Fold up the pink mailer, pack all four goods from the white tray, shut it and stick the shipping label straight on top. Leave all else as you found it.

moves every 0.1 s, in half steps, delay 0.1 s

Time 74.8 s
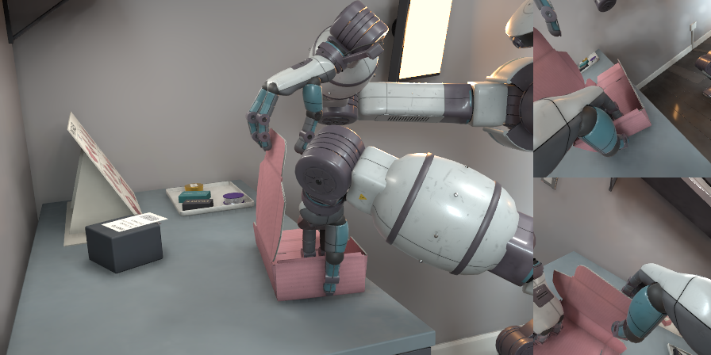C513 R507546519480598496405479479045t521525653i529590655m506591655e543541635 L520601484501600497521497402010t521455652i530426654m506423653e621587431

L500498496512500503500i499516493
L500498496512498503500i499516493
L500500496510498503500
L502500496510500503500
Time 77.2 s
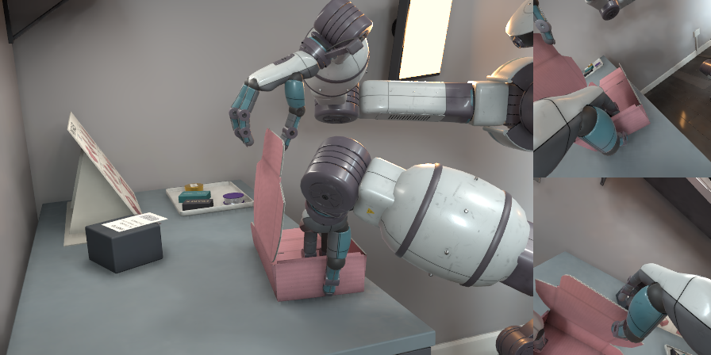C513 R497543518480598497403480485045t521525653i530590654m506591655e543539631 L520602483499600505522506403003t521450651i529428653m506425653e623589430

R422494492
R422500492
R425510490
R429516489t500501500
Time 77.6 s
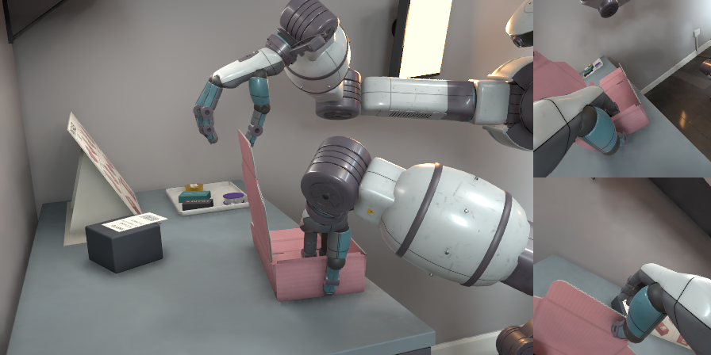C513 R483541517480598498403480486046t521525653i530590654m506591655e543536626 L520602483498600505522506403003t521450651i529428653m506425653e623589430

R444516492
R494506499t500502500e498498500
R544494506e498494520
R569486509e499496530
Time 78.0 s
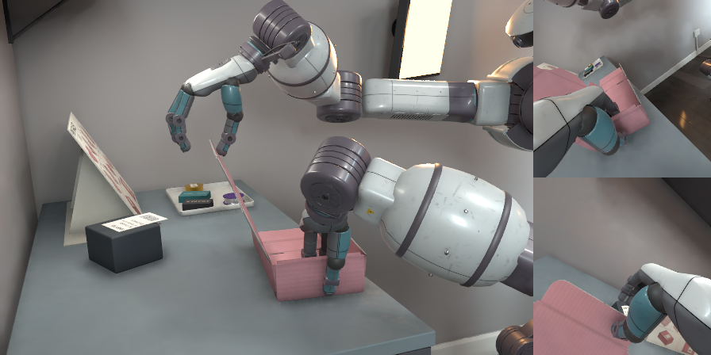C513 R471544515480598497403480486045t521525653i530590654m506591655e543537623 L520602483499600506522506403003t522450651i529428653m506425653e623589430

R572484507e500492522
R554470504500500498500 L498504500
R532448503t500499500 L498500500
R519436512 L498494500
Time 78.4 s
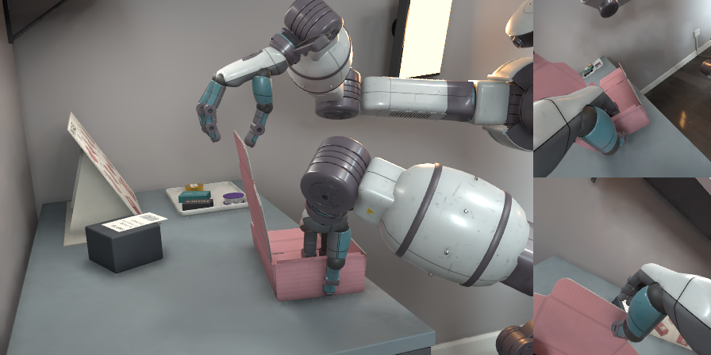C513 R485539517478598497403478486044t521526653i530590654m506590655e543535628 L520602483499600505522506403003t521450651i529428653m506425653e623589430

R513436526 L498490498500498500500
R517452546 L504492498500492500500
R520474562e502494557 L510496497500484500500
R510504575490498497500e501520585 L512498497500478500500
